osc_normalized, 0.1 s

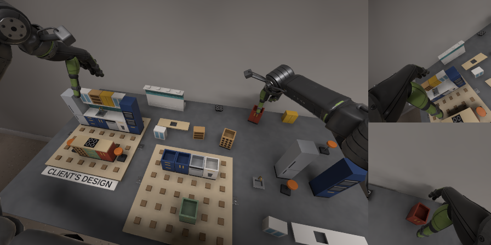R 715 -209 103, 0 0 -100, 94 -35 0, 91, tips 15 -7 125, 24 100 126, 7 100 125, -10 40 66, -21 39 60. L 462 398 296, -1 0 -100, -100 -1 1, 96, tips 15 12 123, 21 -106 124, 4 -106 125, -13 -107 122, -28 -104 102. Base. Head 12 47. Camera 102 18 579, 66 14 -73, 21 -98 0

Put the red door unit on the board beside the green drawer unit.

[-0.002, 0.005, -0.054, -0.001, 0.002, 0.014, -0.45, 0.000, 0.000, 0.000, 0.000, 0.000, 0.000, 0.000, -0.007, 0.000, 0.000, 0.000, 0.000, 0.000, 0.000, 0.000, 0.000, 0.000, 0.000, 0.000, 0.000, 0.000, -1.00, 0.000, 0.000, 0.000, 0.000, 0.000, 0.000, 0.000, 0.000, 0.000, 0.000, 0.000, 0.000, 0.000, 0.000, 0.000, 0.000, 0.000, 0.000, 0.000, 0.000]
